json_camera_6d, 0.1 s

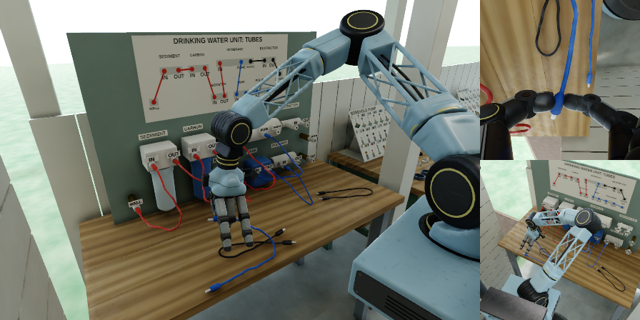R -57 176 790, -12 92 37, 41 39 -83, 9, tips 0 -18 157, 30 125 156, 0 14 159, -30 126 156. Base. Camera 636, -3 -92 -39
{"arm": {"position": [-0.057, 0.176, 0.790], "rotation": [0.905, -0.048, 0.422, 0.407, 0.388, -0.827], "gripper": 0.009, "thumb": [0.000, -0.018, 0.157], "index": [0.030, 0.125, 0.156], "middle": [0.000, 0.014, 0.159], "ring": [-0.030, 0.126, 0.156]}, "base": [0.000, 0.000, 0.000]}

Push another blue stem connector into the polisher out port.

{"arm": {"position": [-0.017, 0.135, 0.806], "rotation": [0.962, 0.008, 0.275, 0.250, 0.390, -0.886], "gripper": 0.000, "thumb": [0.000, -0.003, 0.149], "index": [0.030, 0.125, 0.156], "middle": [0.000, -0.009, 0.145], "ring": [-0.030, 0.126, 0.155]}, "base": [0.000, 0.000, 0.000]}
